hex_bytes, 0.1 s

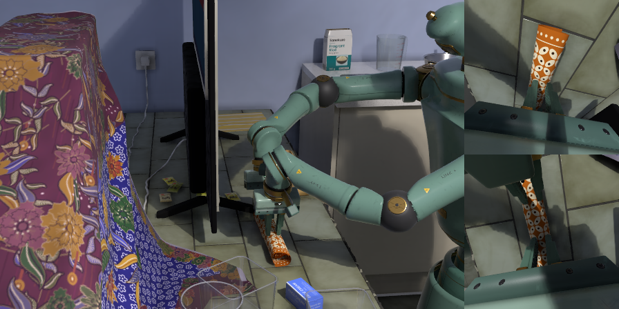R 92 721 1450, 3 96 -26, -99 -1 -14, 16. L 104 722 1364, -4 97 25, -99 0 -14, 16. Base. Camera 776, 0 35 94, 100 0 0

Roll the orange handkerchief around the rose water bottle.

7FF875804800800800D9E7FF872802800800800DB1800800800
